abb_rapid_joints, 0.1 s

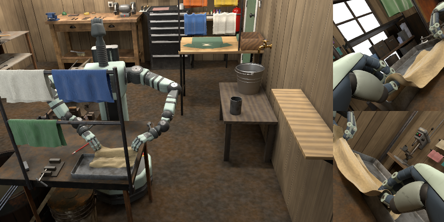R joints 112 21 26 110 -27 35 -52, 543 -18 781, 29 45 -84, 81 35 47, 0, tips 12 39 102, 19 46 104, 4 46 105, -11 43 102. L joints 74 58 85 82 5 -32 -88, 582 189 788, 13 -62 -77, -65 54 -54, 0, tips 16 -38 102, 21 -48 105, 3 -49 105, -10 -43 103. Torso joints 593. Base. Camera 1912 309 1724, -88 4 -47, 7 100 -4
T_ROB_R: MoveAbsJ [112.3,21.2,25.6,110.4,-27.3,34.8,-51.8], vmax, fine, tool0;
T_ROB_R: g_MoveTo 0.0;
T_ROB_R: Set_thumb [12.1,38.6,101.6];
T_ROB_R: Set_index [19.3,46.1,104.1];
T_ROB_R: Set_middle [4.1,46.4,104.6];
T_ROB_R: Set_ring [-10.6,42.6,102.4];
T_ROB_L: MoveAbsJ [74.4,58.3,85.3,82.3,5.1,-31.5,-87.7], vmax, fine, tool0;
T_ROB_L: g_MoveTo 0.0;
T_ROB_L: Set_thumb [15.6,-37.7,101.7];
T_ROB_L: Set_index [21.1,-48.4,105.3];
T_ROB_L: Set_middle [3.1,-48.7,105.4];
T_ROB_L: Set_ring [-10.2,-43.0,102.6];
Set_torso [592.5];
Set_base [0.0,0.0,0.0];

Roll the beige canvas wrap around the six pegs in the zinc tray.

T_ROB_R: MoveAbsJ [114.0,21.8,27.3,109.7,-20.7,31.8,-41.8], vmax, fine, tool0;
T_ROB_R: Set_thumb [16.1,57.1,91.4];
T_ROB_R: Set_index [16.4,33.0,99.1];
T_ROB_R: Set_middle [4.2,40.0,101.5];
T_ROB_R: Set_ring [-10.6,42.5,102.4];
T_ROB_L: MoveAbsJ [78.0,57.6,84.8,82.2,11.2,-28.9,-82.0], vmax, fine, tool0;
T_ROB_L: Set_thumb [16.5,-56.7,91.7];
T_ROB_L: Set_index [17.0,-33.0,98.2];
T_ROB_L: Set_middle [3.7,-39.9,101.3];
T_ROB_L: Set_ring [-10.5,-43.1,102.2];
